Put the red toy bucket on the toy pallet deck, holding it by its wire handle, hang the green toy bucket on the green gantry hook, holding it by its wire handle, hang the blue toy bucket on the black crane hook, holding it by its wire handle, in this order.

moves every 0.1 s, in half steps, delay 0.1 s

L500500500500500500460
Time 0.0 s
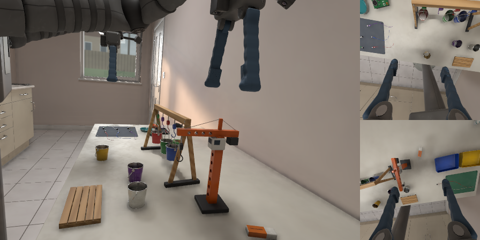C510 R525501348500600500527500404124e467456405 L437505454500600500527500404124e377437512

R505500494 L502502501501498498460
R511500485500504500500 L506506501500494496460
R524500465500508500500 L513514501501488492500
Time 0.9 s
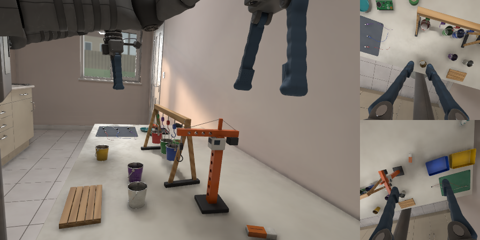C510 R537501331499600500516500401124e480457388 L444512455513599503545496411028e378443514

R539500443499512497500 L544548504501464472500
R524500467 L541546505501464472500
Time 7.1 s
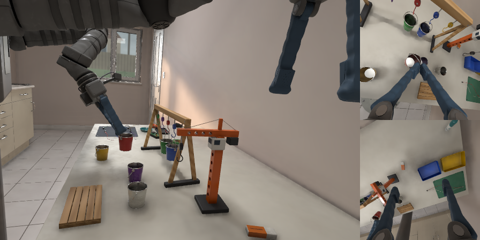C510 R545501320500600500507500400124e486459375 L459544409558581494538466414000e408453487

L469498398502548505500
L468498400501548507500
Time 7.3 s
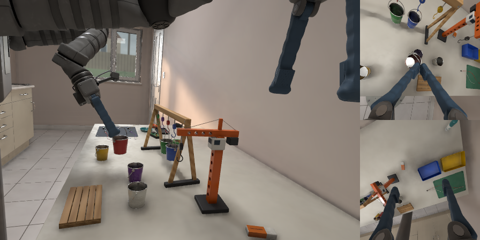C510 R545501320500600500507500400124e486459375 L456544400556582487526468409000e410453484

L468498400501546507500
L470498401501546507500
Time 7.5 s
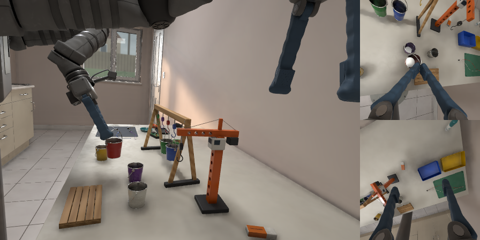C510 R545501320500600500507500400124e486459375 L454543391552583480514469406000e411453480

L468498400501548507500
L468498400501548507500
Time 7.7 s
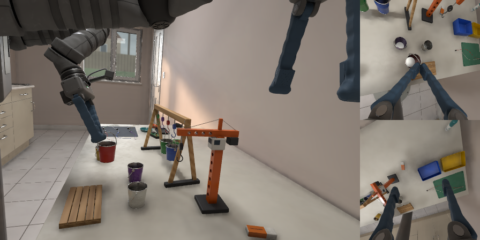C510 R545501320500600500507500400124e486459375 L451543383547584474501469405000e413453476

L469506403502546505500
L475530419502538505500
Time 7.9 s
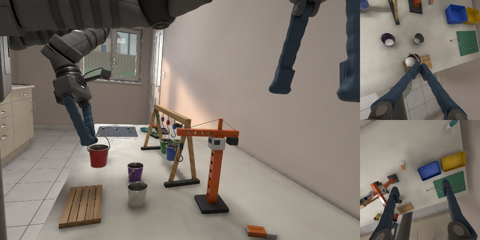C510 R545501320500600500507500400124e486459375 L448543374541586468489470405000e415453472

L479552438500528504500
L487558466501516503500
